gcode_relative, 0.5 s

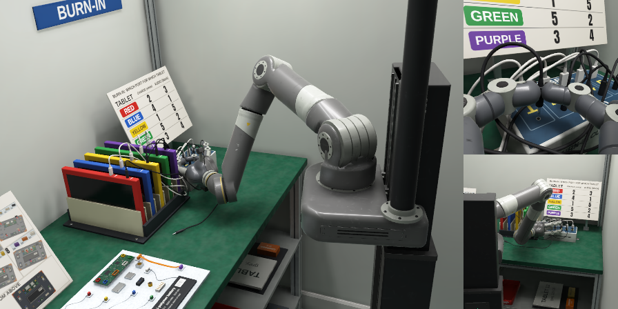R 620 -398 114, 70 -71 4, -71 -70 2, 0, tips 0 -13 158, 30 95 177, 0 11 161, -30 95 176. Base. Camera 108 1139 854, 19 -89 -41, -98 -18 -6

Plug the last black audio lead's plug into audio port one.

G91 G1 X0.6 Y-0.2 Z-8.8 A-0.1 B0.3 C0.0 S0.1
